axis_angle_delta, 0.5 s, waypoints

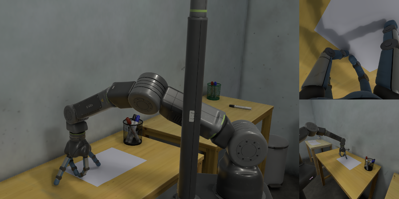R 205 581 762, 0 0 -100, -55 -84 0, 4, tips 0 -11 143, 103 0 138, 0 9 142, -103 0 138. Camera -1017 188 1433, 96 10 -28, 11 -99 3

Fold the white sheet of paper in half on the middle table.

position: 0.0 0.0 -0.2; gripper: 1.7; thumb: 0.0 -0.1 0.3; index: 1.3 0.0 -1.1; middle: 0.0 0.3 0.3; ring: -1.3 0.0 -1.1
